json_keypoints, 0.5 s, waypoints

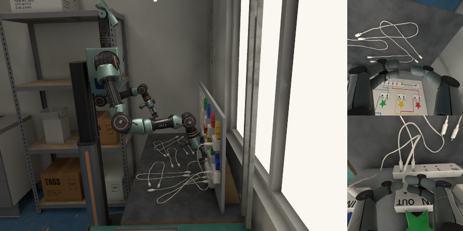R 525 -414 158, 28 -3 -96, 12 99 0, 4, tips 0 -12 131, 12 7 130, -12 11 132. L 334 262 220, 38 0 -93, 0 100 0, 21, tips 0 20 129, 12 -19 131, -12 -19 131. Base. Camera 254 -1572 740, 11 96 -27, 99 -12 -3
{"right": {"points": [491.1, -410.3, 273.2, 523.8, -425.9, 158.2, 526.6, -401.8, 158.3], "thumb": [0.0, -12.3, 130.7], "index": [11.5, 7.4, 130.4], "middle": [-11.5, 10.8, 132.2]}, "left": {"points": [289.1, 261.4, 331.0, 334.2, 282.2, 219.8, 334.2, 240.9, 219.7], "thumb": [0.0, 19.8, 129.4], "index": [11.5, -18.6, 130.7], "middle": [-11.5, -18.6, 130.7]}, "base": [0.0, 0.0, 0.000]}

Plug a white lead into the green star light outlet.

{"right": {"points": [505.2, -411.2, 277.3, 537.9, -425.5, 162.2, 540.3, -405.6, 162.2], "thumb": [0.0, 6.6, 116.8], "index": [11.5, -5.7, 121.4], "middle": [-11.5, -7.4, 121.1]}, "left": {"points": [287.9, 261.5, 331.7, 333.3, 282.5, 220.7, 333.3, 241.0, 220.6], "thumb": [0.0, 19.8, 129.1], "index": [11.5, -18.7, 130.2], "middle": [-11.5, -18.7, 130.2]}, "base": [0.1, 0.5, 0.000]}
